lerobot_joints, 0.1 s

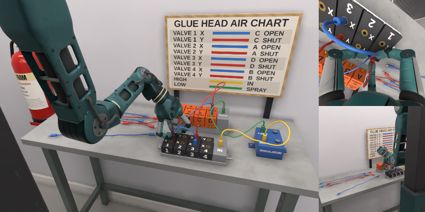R joints 2 2 95 -46 -85 -95, 429 -110 53, 13 -12 -98, -7 99 -13, 23, tips 0 -20 136, 17 10 136, -17 10 136. Torso joints 828. Base. Camera -190 -325 534, 80 35 -48, 37 -93 -5
{"j1.pos": 2.5, "j2.pos": 2.4, "j3.pos": 94.8, "j4.pos": -46.1, "j5.pos": -84.6, "j6.pos": -95.4, "grip.pos": 15, "thumb_x.pos": 0.0, "thumb_y.pos": -20.1, "thumb_z.pos": 136.4, "index_x.pos": 16.8, "index_y.pos": 9.7, "index_z.pos": 135.9, "middle_x.pos": -17.0, "middle_y.pos": 9.8, "middle_z.pos": 136.2, "t1.pos": 828.2, "forward.pos": 0.0, "left.pos": 0.0, "turn_left.pos": 0.0}

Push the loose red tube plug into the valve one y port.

{"j1.pos": 2.4, "j2.pos": 2.4, "j3.pos": 94.8, "j4.pos": -46.2, "j5.pos": -84.6, "j6.pos": -95.4, "grip.pos": 17, "thumb_x.pos": 0.0, "thumb_y.pos": -20.7, "thumb_z.pos": 136.9, "index_x.pos": 18.4, "index_y.pos": 10.6, "index_z.pos": 135.9, "middle_x.pos": -18.5, "middle_y.pos": 10.2, "middle_z.pos": 136.6, "t1.pos": 828.3, "forward.pos": -0.1, "left.pos": 0.0, "turn_left.pos": 0.0}
